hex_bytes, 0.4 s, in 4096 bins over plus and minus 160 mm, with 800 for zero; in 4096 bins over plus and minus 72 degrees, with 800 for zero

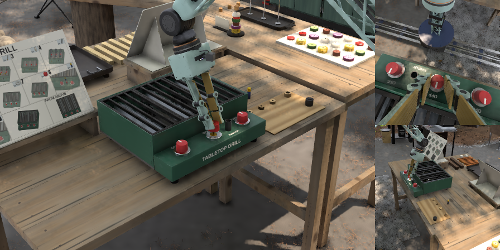R 67 894 1531, 32 91 -26, -64 0 -77, 35. Base. Camera 1043, -1 51 86, 100 2 0

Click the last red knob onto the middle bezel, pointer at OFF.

78E8068F0800800800DA7800800800
